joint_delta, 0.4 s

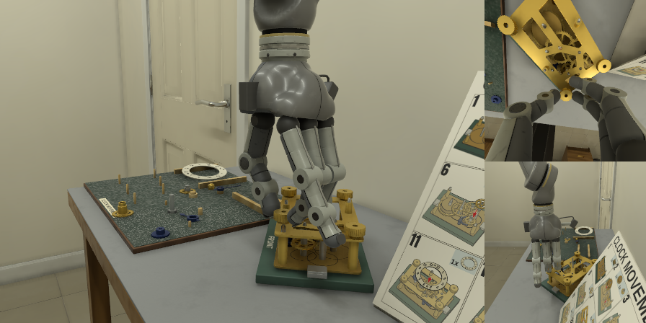R joints -42 51 -55 116 43 53 16, 539 -28 100, 0 -4 -100, 22 -98 4, 20, tips 0 -21 176, 30 15 176, 0 22 178, -30 103 174. Torso joints 877. Base. Camera 267 -438 267, 45 86 -22, 89 -46 1

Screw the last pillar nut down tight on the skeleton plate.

R496494494500491505503485t500507498i500500500m500490497r500506496 B500500500
